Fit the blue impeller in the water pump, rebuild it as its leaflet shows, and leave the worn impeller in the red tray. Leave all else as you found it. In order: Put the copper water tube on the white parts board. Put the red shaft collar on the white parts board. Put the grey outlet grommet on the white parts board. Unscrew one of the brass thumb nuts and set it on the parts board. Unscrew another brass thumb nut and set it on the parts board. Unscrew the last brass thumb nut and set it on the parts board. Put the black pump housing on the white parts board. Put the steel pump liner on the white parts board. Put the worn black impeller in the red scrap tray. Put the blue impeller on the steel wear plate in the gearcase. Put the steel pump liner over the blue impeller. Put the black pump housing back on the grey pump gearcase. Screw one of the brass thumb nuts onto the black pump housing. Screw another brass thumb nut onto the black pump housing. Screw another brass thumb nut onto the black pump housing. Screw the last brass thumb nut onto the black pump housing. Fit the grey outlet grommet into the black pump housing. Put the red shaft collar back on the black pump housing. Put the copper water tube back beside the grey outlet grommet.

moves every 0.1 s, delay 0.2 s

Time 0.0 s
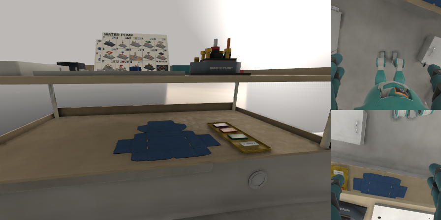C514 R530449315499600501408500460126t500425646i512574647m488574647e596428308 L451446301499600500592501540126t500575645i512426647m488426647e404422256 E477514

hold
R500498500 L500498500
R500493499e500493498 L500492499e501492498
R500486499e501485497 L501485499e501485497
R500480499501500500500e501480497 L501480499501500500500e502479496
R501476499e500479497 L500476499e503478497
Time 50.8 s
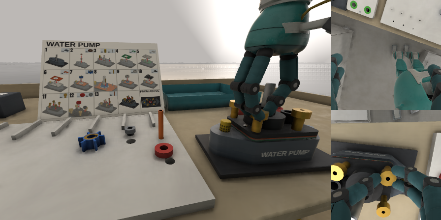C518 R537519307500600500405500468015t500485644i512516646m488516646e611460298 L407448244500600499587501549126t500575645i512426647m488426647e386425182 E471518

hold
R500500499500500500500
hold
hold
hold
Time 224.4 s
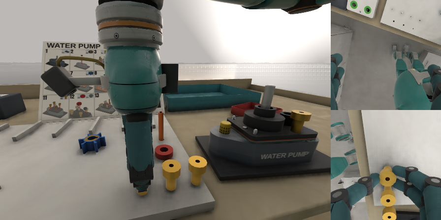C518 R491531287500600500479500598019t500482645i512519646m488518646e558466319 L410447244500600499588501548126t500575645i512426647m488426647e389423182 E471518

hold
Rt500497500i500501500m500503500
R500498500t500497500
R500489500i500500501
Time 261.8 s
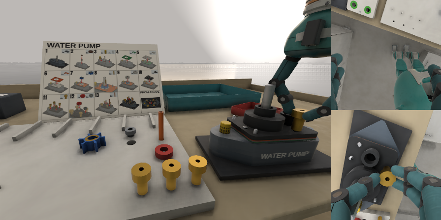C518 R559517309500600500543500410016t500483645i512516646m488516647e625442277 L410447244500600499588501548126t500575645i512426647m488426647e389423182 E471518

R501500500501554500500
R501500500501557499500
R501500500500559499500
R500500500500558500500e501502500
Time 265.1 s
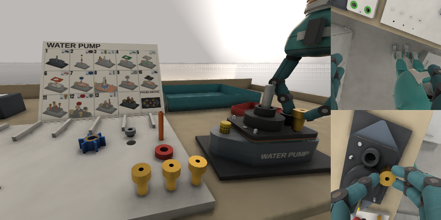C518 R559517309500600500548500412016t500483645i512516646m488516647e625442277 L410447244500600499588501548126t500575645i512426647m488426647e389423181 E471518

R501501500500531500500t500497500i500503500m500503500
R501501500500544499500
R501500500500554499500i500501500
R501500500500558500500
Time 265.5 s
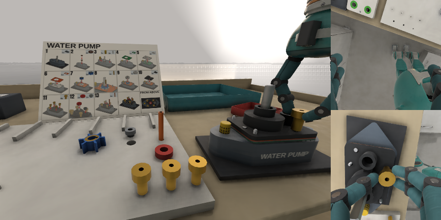C518 R560517309500600500515500401022t500480646i512518646m488519647e625441277 L410447244500600499588501548126t500575645i512426647m488426647e389423182 E471518

R501500499501558500500i500501500m500501500
R501500499501559499500i500501500
R500500499500558499500e502503501
R500500499500558500500
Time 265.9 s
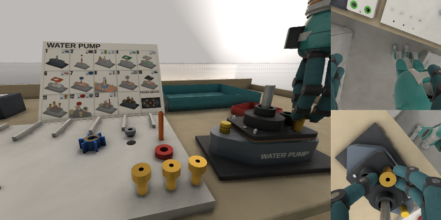C518 R560517309500600500434500425024t500479646i512520646m488520647e625440276 L410447244500600499588501548126t500575645i512426647m488426647e389423182 E471518

R500499500501554500500t500499500
R500500499500534500500
R500500500500512500500
hold
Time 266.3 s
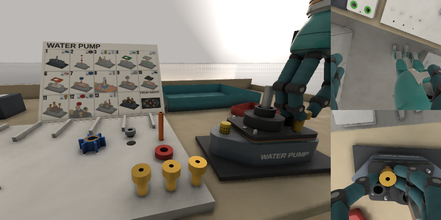C518 R560518309500600500400500496024t500479646i512520646m488521647e625441276 L410447244500600499588501548126t500575645i512426647m488426647e389423181 E471518

hold
R500500500500499500500t500504500i500496500m500494499
R500500500500498500500t500505500
R500500500500497500500t500505500i500495500
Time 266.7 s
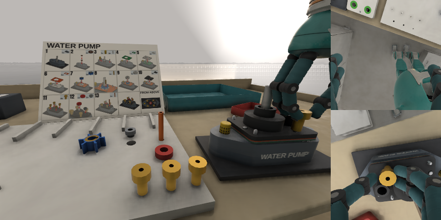C518 R560518309500600500400500501025t500478646i512520646m488521647e625441276 L410447244500600499588501548126t500575645i512426647m488426647e389423182 E471518

R500500500500495500500t500503499i500498499
R500499500500484500500t500508496i500494497m500493497
R500498500500471500500t500514493i500489495m500488495
R500497500500457500500
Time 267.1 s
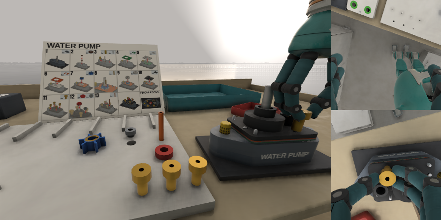C518 R560518309500600500400500493017t500483645i512518647m488517647e625441276 L410447244500600499588501548126t500575645i512426647m488426647e389423182 E471518

R500497501499447500500t500515494i500488496m500487495
R500497501499443501500
R499497500500442501500m500486495
R499497500500441500500
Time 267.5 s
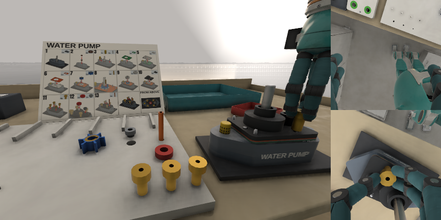C518 R560517309500600500428500431015t500484645i512516646m488516646e625441276 L410447244500600499588501548126t500575645i512426647m488426647e389423181 E471518

R499497500500441500500
R499497499500442501500
R500497499500446501500
R500497499499466500500
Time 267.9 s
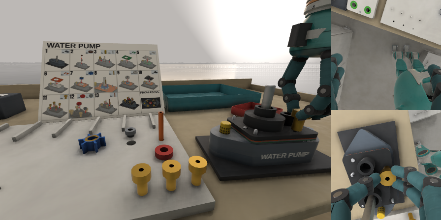C518 R559517309500600500519500402015t500484645i512516646m488516646e625442277 L410447244500600499588501548126t500575645i512426647m488426647e389423181 E471518

Rt500514494i500491497m500488495
R500498500500498500500
Rt500513495i500492497m500489496
Rt500512495m500490496
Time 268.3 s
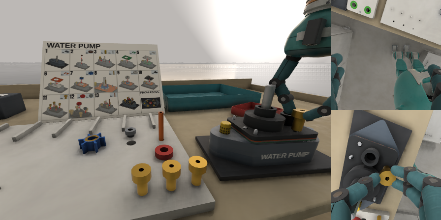C518 R559517309500600500548500412015t500484645i512516646m488515646e625442277 L410447244500600499588501548126t500575645i512426647m488426647e389423181 E471518

Rt500509496i500494498m500492497
R501499500500501500500t500503499i500498499m500497499
R501501500500505500500t500499500i500501500m500501500
R501501500500517500500t500498500i500502500m500502500
R501501500500531499500t500497500i500503500m500503500
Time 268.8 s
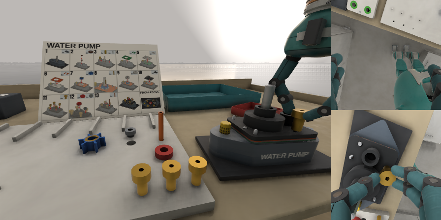C518 R559517309500600500547500412016t500483645i512516646m488516647e625442277 L410447244500600499588501548126t500575645i512426647m488426647e389423181 E471518

R501501500500545499500i500503500
R501500500500554500500
R501499499501557500500i500501500
R501500499501558499500
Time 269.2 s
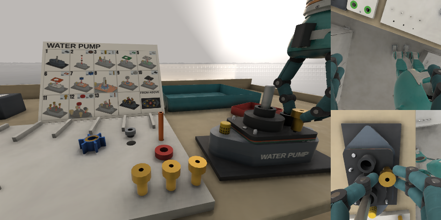C518 R560518309500600500494500400023t500480645i512519646m488520647e625441277 L410448244500600499588501548126t500575645i512426647m488426647e389423182 E471518

R500500499500558500500
R500500500500558500500t500499500
R501500500500558499500
R500500499500554499500m500501500e502502500
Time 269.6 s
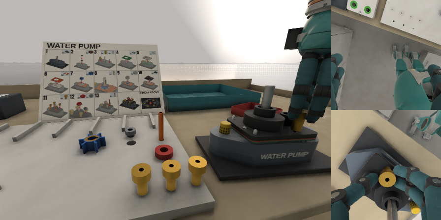C518 R560518309500600500426500433023t500480645i512520646m488520647e625441276 L410447244500600499588501548126t500575645i512426647m488426647e389423182 E471518

R500500499501534500500
hold
hold
hold
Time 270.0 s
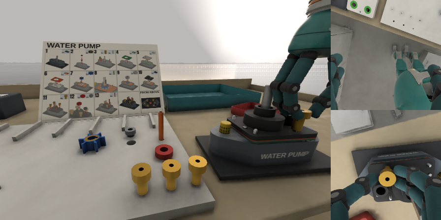C518 R560517309500600500400500499024t500479645i512520646m488520647e625441276 L410447244500600499588501548126t500575645i512426647m488426647e389423182 E471518

Rt500504500i500497500m500495500
R500500500499498500500t500505500i500496500m500494500
R500500500499497500500i500496500
R500499500500495500500t500503498i500498499m500497498
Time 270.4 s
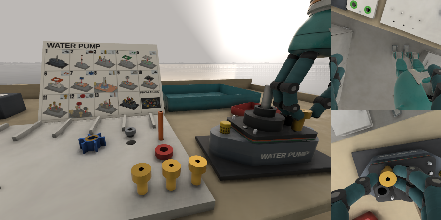C518 R560517309500600500400500500021t500481645i512519646m488519647e625441276 L410447244500600499588501548126t500575645i512426647m488426647e389423182 E471518

R500499500500484500500t500509496i500494498m500492497
R500498501500471500500t500515493i500489496m500488495
R500497501500457501500t500515493m500487495
R499497501500447501500t500516494i500487496m500486495
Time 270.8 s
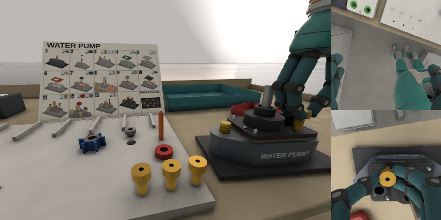C518 R560517309500600500402500481018t500483645i512518646m488518647e625441276 L410447244500600499588501548126t500575645i512426647m488426647e389423182 E471518

R499497501500443501500
R499497501500442500500
R499497500500442500500i500488495
R499497500500442501500
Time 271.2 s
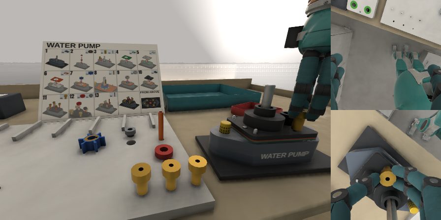C518 R560517309500600500454500411016t500484645i512517647m488517647e625441276 L410447244500600499588501548126t500575645i512426647m488426647e389423182 E471518

R499498500499441501500
R499498499500446500500
R499498499500467500500t500514494i500489496m500488495
R500498499500488500500
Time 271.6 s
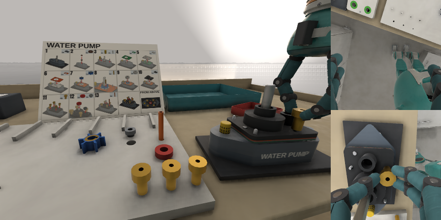C518 R559517309500600500538500408016t500483645i512516646m488517647e625442277 L410447244500600499588501548126t500575645i512426647m488426647e389423181 E471518

hold
hold
R500499500500501500500t500511496i500492497m500491497
R500501500500505500500t500504499i500497499m500497499
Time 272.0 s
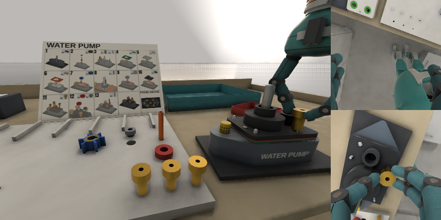C518 R559517309500600500548500412016t500483645i512516646m488517647e625442277 L410447244500600499588501548126t500575645i512426647m488426647e389423181 E471518

R500501499500517500500t500499500i500501500m500501500
R501501499500531500500t500498500i500502500m500502500
R501501500500545500500t500497500i500503500m500503500
R501500500500554499500
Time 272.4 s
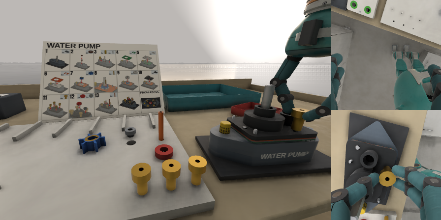C518 R559517309500600500531500405019t500481646i512517646m488518647e625442277 L410447244500600499588501548126t500575645i512426647m488426647e389423182 E471518

R501500500500557499500
R501500500500558500500
R501500499500558500500t500499500
R501500499500558499500e501501500
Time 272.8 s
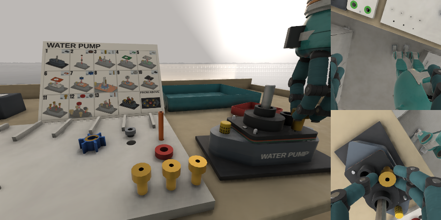C518 R560517309500600500452500412024t500479646i512520646m488521647e625441277 L410447244500600499588501548126t500575645i512426647m488426647e389423182 E471518

R500500499501559499500
R500499499501555499500
R500500499500534500500
R500500500
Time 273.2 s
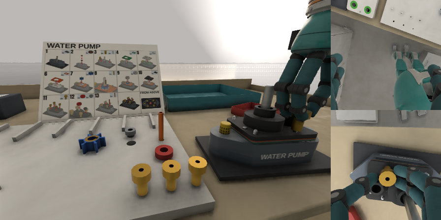C518 R560518309500600500402500481025t500478646i512520646m488521647e625441276 L410447244500600499588501548126t500575645i512426647m488426647e389423181 E471518

R500500500500502500500
hold
hold
R500500500500498500500t500505500i500496500m500495500
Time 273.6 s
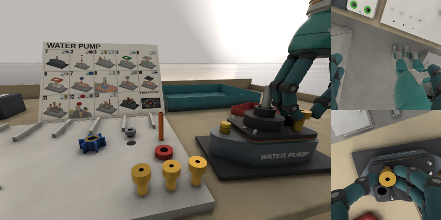C518 R560518308500600500400500501025t500478646i512520646m488521647e625441276 L410447244500600499588501548126t500575645i512426647m488426647e389423182 E471518

R500500500500497500500i500495500m500494500
R500500501500497500500t500501499i500499500m500498499
R500500501500495500500t500504498i500497499m500496498
R501499500500484500500t500510496i500493497m500492497
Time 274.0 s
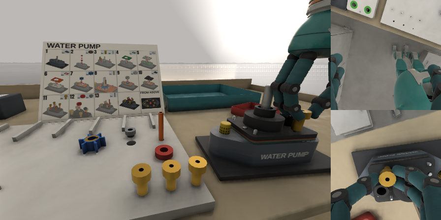C518 R560518308500600500400500499019t500482646i512517647m488518647e625441276 L410447244500600499588501548126t500575645i512426647m488426647e389423182 E471518

R500498500500471500500t500511496i500492497m500491497
R500497501500458501500i500492497
R500497501500447501500t500511496i500491497m500490497
R499497501500442500500t500512495i500490497m500489496
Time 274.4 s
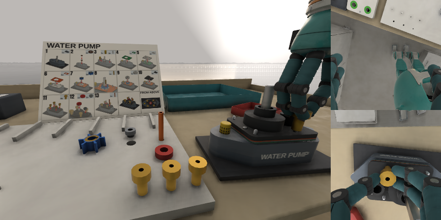C518 R560517309500600500409500458016t500484645i512517646m488517646e625441276 L410447244500600499588501548126t500575645i512426647m488426647e389423181 E471518

R499497500500441500500t500514494i500488496m500487495
R499499500499441501500i500489496
R499500500499442501500
R499500500500442500500
